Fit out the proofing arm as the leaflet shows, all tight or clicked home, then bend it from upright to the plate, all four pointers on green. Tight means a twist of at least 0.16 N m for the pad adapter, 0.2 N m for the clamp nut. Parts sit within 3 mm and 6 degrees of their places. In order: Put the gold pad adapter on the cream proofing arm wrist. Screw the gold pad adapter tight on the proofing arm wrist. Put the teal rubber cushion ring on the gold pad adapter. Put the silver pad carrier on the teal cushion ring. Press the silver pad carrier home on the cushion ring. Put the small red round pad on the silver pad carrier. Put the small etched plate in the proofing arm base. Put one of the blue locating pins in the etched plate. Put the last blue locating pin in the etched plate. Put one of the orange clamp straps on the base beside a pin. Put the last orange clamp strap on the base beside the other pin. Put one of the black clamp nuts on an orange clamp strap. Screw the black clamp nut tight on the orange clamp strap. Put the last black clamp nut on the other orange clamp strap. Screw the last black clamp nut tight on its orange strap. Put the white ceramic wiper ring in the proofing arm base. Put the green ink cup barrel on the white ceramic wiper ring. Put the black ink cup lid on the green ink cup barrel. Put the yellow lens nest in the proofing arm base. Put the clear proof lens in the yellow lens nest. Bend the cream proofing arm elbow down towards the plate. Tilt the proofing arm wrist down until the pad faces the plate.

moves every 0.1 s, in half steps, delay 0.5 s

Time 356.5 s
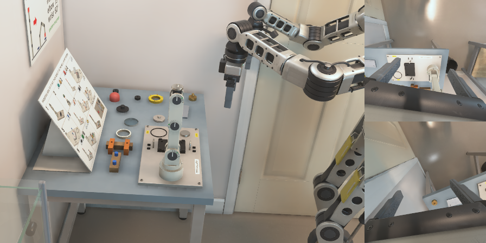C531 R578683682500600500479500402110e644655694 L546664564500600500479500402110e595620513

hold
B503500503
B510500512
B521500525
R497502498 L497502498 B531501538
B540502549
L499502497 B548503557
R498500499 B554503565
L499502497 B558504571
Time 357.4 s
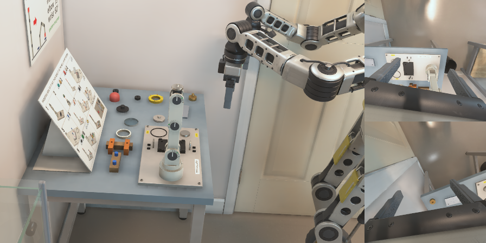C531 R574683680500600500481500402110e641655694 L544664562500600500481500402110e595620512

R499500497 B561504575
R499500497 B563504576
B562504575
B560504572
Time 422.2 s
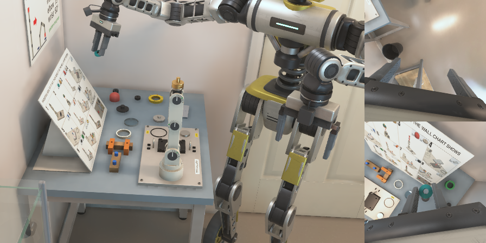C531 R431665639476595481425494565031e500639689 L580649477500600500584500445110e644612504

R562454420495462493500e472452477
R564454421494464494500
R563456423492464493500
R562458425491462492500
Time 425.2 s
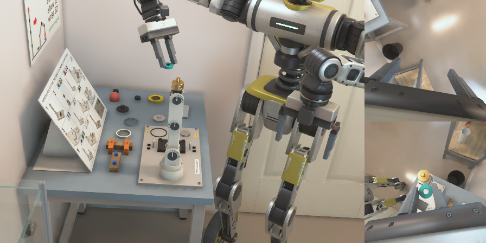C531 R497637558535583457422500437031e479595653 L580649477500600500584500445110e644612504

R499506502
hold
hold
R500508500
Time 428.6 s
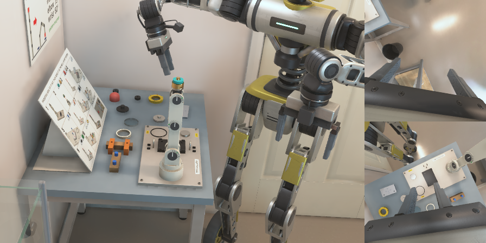C531 R497666603535593489485494401040e488615681 L580649477500600500584500445110e644612504

R490586568504462500500e498488499
R489586567504462498500e492488493
R489586567504464498500e486490485
R490582566504466498496e482494478
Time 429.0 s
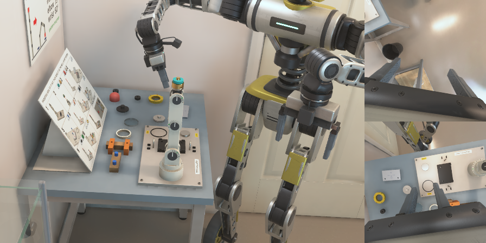C531 R495685618535594502513497401036e492618686 L580649477500600500584500445110e644612504

R491576559505468496500e479498472
R493562544502476497500
R496544523501488498500
R499526506
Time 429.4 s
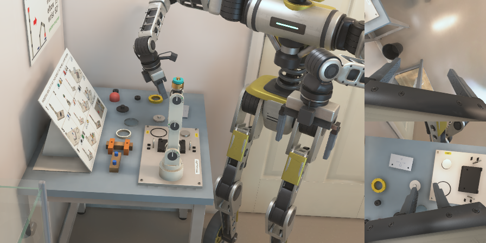C531 R493705633534593514540499408036e490615684 L580649477500600500584500445110e644612504

R500510500500498500500
hold
hold
hold
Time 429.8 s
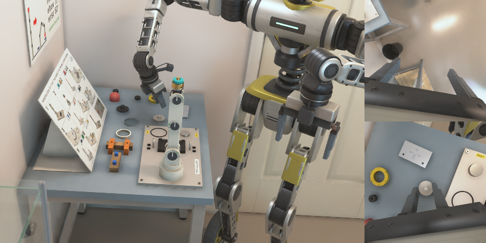C531 R491718643534591522556500417032e486616679 L580649477500600500584500445110e644612504

hold
R500508500
R500520500
R499536502
R499546502e486522471 Le501500498
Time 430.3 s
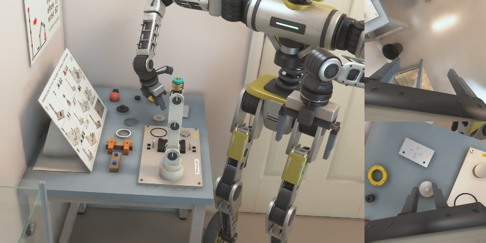C531 R491720643534591523556500417032e486616677 L580649477500600500584500445110e644612504

R500540500500502500500e494522478
R500526500
R500512500
hold
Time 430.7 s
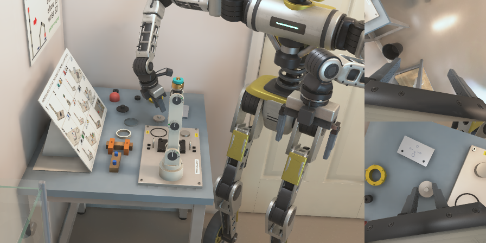C531 R491724643534591523556500417032e484617674 L580649477500600500584500445110e644612504

hold
R499500502500500500468
hold
hold
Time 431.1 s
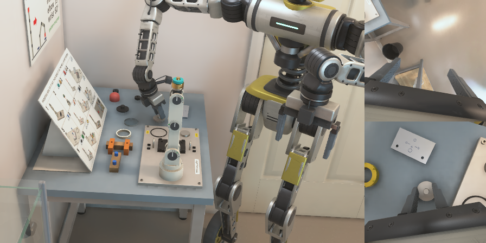C531 R491730643534591522556500417032e483620671 L580649477500600500584500445110e644611504

hold
R502498501
R500486500
R501470498
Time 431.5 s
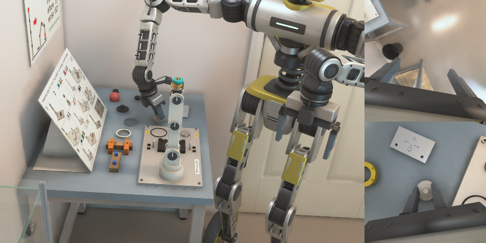C531 R491730643534591522556500417014e483620670 L580649477500600500584500445110e644611504

R501444498
R500422496
R500408479500504500500
R501402462502510501500
R502404448502514501500
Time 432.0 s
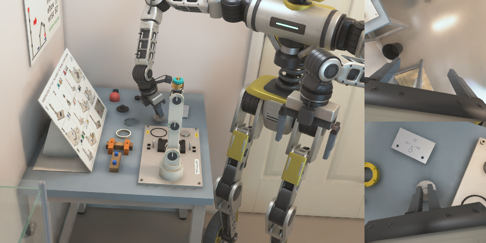C531 R491728643534591522556500417013e483620671 L580649477500600500584500445110e644611504

R501408438499516502500
R501410434499516502500
R503410435500518500500
R503410435500518500500
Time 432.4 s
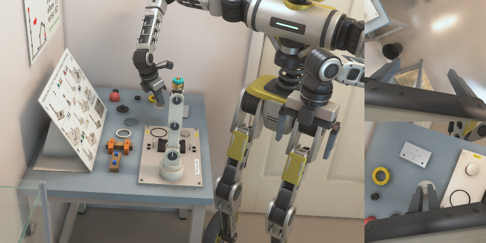C531 R491708639534592521553500415013e489614682 L580649477500600500584500445110e644611504

R503410435498516499500
R501410434498516499500
R501410434500516500500
R503410435501516498500
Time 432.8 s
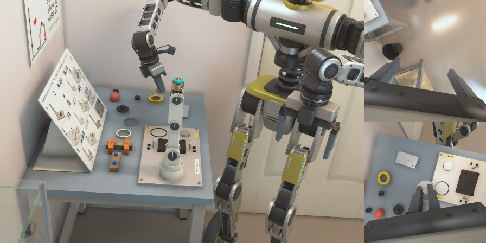C531 R491691627534592517543501410013e489613683 L580649477500600500584500445110e644611504

R503412435501518498500
R501412434500518500500
R501412434498516499500
R503418428498516499500e482470434
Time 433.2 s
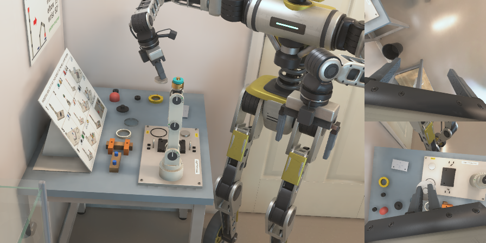C531 R491671613536593512532500405013e486613678 L580649477500600500584500445110e644611504

R502426420500518500500e483462430
R501436410500520500500
R503452403499518497500
R503466395499518497500
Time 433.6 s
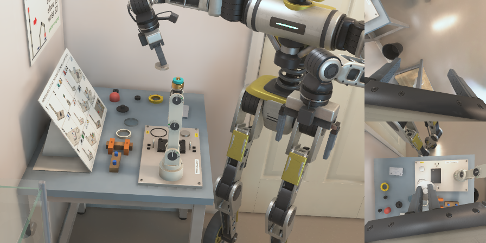C531 R492651599537592507519500402013e481612667 L580649477500600500584500445110e644611504

R502478393498518499500
R502490397498516499500
R501502410498514499500
R500512440500510500500
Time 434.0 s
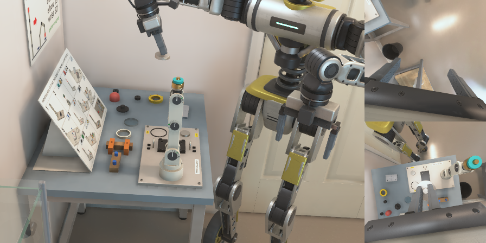C531 R492635578539592502504500400013e476604646 L580649477500600500584500445110e644611504

R501518470
R499516490
hold
hold
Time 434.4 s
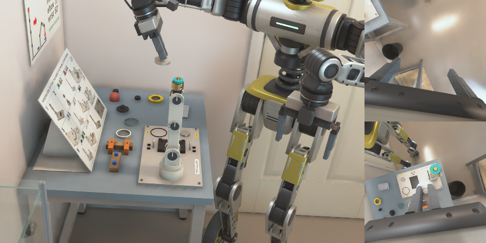C531 R493632558541591497493500400013e477601631 L580649477500600500584500445110e644611504

hold
R509500501e501492503
R519500499499502497500
R536500498
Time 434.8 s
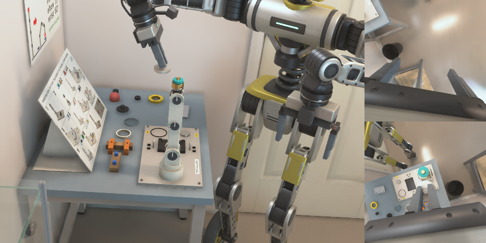C531 R492635552540591496490500401013e478602624 L580649477500600500584500445110e644611504

R549504496499500497500
R549510496499498495500
R537518496
R520520498
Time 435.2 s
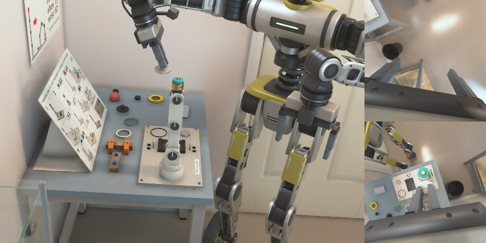C531 R494635552540591496490500401013e478601624 L580649477500600500584500445110e644611504

R505514499
R500508500
hold
hold
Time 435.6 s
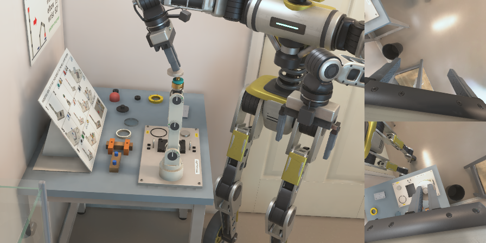C531 R504637551543590495490500401013e478603624 L580649477500600500584500445110e644611504

R498500499500500500514
R498500499501500503511
R500500500501500505500
R500500500501500510500
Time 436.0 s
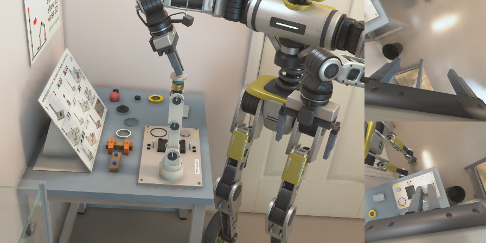C531 R505639551543590495490499401013e478603624 L580649477500600500584500445110e644611504

R497502501502500517500
R497504501501500526500
R497504501502500533500
R497504501504500537500
R497502501503500534500
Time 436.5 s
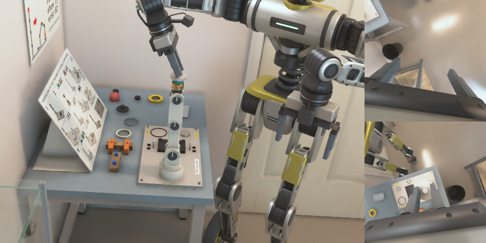C531 R505639551542591496490500401024e478603624 L580649477500600500584500445110e644611504

R497502498504500530500e510476483
R498502499502500520500
R500500500502500513500
R499500502500500507500
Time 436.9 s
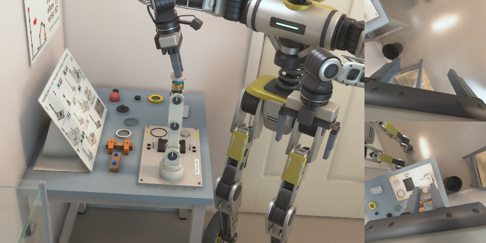C531 R504640551521598497490499401024e479599621 L580649477500600500584500445110e644611504

hold
hold
R498500499500500500476
hold
